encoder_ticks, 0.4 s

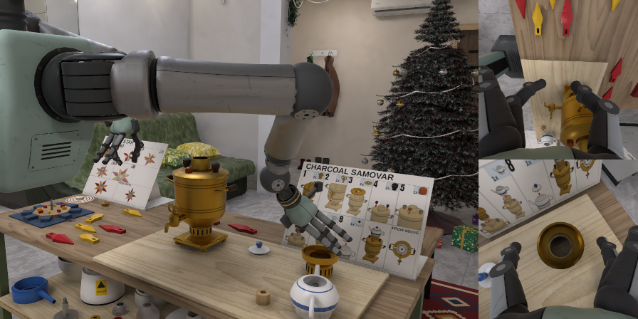R joints 94 55 -124 100 -42 -39 -119, 636 -408 124, 57 -28 -77, -43 -90 2, 126, tips 0 -72 145, 23 103 129, 0 71 147, -23 103 129. L joints 126 35 -130 107 -65 23 -27, 525 223 281, 0 -1 -100, 100 -5 0, 40, tips 0 30 145, 23 -100 131, 0 -28 146, -23 -100 131. Torso joints 789. Base. Camera -381 -818 536, 82 54 -19, 55 -83 1
3117,2677,641,3181,1565,1599,698,126,0,-72,145,23,103,129,0,71,147,-23,103,129,3480,2450,574,3261,1306,2307,1743,40,0,30,145,23,-100,131,0,-28,146,-23,-100,131,789,0,0,2048

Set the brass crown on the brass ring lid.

3114,2676,640,3180,1570,1598,696,126,0,-72,145,23,103,129,0,71,147,-23,103,129,3480,2450,574,3261,1306,2307,1743,39,0,29,145,23,-103,129,0,-27,146,-23,-103,129,789,0,0,2048
